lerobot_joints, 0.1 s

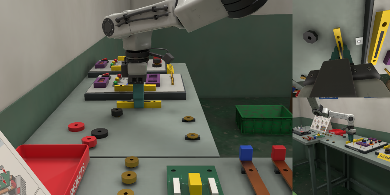R joints -51 50 103 88 -50 -79 -42, 732 -61 16, 0 0 -100, -6 -100 0, 16. Torso joints 567. Base. Camera 734 823 310, -3 -95 -30, -100 3 -3
{"j1.pos": -50.6, "j2.pos": 50.5, "j3.pos": 102.6, "j4.pos": 88.3, "j5.pos": -50.0, "j6.pos": -79.1, "j7.pos": -42.5, "grip.pos": 17, "t1.pos": 567.2, "forward.pos": 0.0, "left.pos": 0.0, "turn_left.pos": 0.0}

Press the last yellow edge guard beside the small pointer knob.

{"j1.pos": -50.6, "j2.pos": 50.4, "j3.pos": 102.6, "j4.pos": 88.2, "j5.pos": -50.0, "j6.pos": -79.1, "j7.pos": -42.5, "grip.pos": 0, "t1.pos": 567.2, "forward.pos": 0.1, "left.pos": 0.0, "turn_left.pos": 0.0}
